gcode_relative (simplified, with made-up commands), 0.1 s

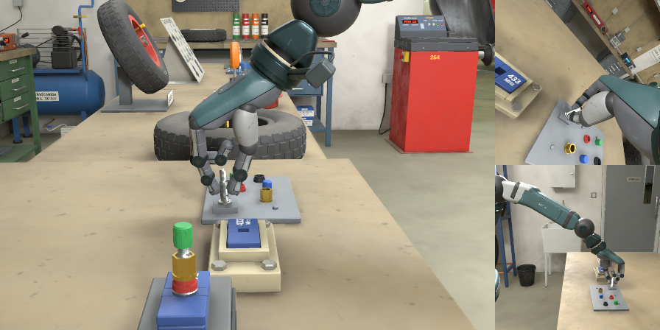R 597 -281 41, -3 -6 -100, 92 -40 0, 0, tips 15 37 125, 16 58 126, 6 44 75. Camera 787 335 240, -32 -91 -26, -94 34 -1

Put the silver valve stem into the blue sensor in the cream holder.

G91 G1 X0.1 Y0.0 Z0.4
M100 (thumb) 0.0 3.0 -1.2
M100 (index) 0.1 -2.7 -0.8
